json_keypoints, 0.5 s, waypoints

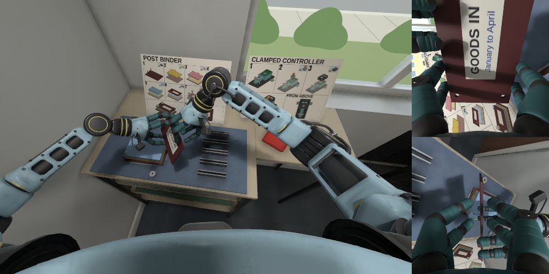R 420 71 211, -19 54 -82, -27 78 57, 20, tips 19 -18 131, 19 18 131, -19 18 131, -19 -18 131. L 474 129 169, 27 -80 -54, -19 51 -84, 99, tips 19 58 131, 19 -58 132, -19 -58 131, -19 58 132. Base. Camera 124 -1 651, 54 -3 -84, -5 -100 0
{"right": {"points": [442.0, 7.2, 310.0, 425.0, 56.1, 200.0, 414.3, 86.8, 222.4], "thumb": [18.6, -18.0, 131.1], "index": [18.6, 17.7, 131.3], "middle": [-18.6, 17.7, 130.7], "ring": [-18.6, -18.3, 130.8]}, "left": {"points": [441.2, 224.3, 234.1, 462.5, 159.0, 119.0, 485.5, 98.7, 219.4], "thumb": [18.7, 58.0, 131.3], "index": [18.6, -57.5, 132.3], "middle": [-18.6, -57.6, 131.5], "ring": [-18.6, 57.9, 131.9]}, "base": [0.0, 0.0, 0.000]}

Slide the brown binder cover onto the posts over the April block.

{"right": {"points": [434.3, -96.7, 355.6, 417.2, -47.8, 245.6, 406.5, -17.2, 268.0], "thumb": [18.6, -17.9, 131.1], "index": [18.6, 17.6, 131.4], "middle": [-18.6, 17.9, 130.6], "ring": [-18.6, -18.4, 130.8]}, "left": {"points": [437.2, 238.9, 239.7, 453.3, 190.0, 119.4, 496.7, 131.6, 194.3], "thumb": [18.7, 38.7, 134.1], "index": [18.6, -28.6, 134.6], "middle": [-18.6, -25.8, 133.4], "ring": [-18.6, 28.7, 134.4]}, "base": [0.0, -0.1, 0.000]}
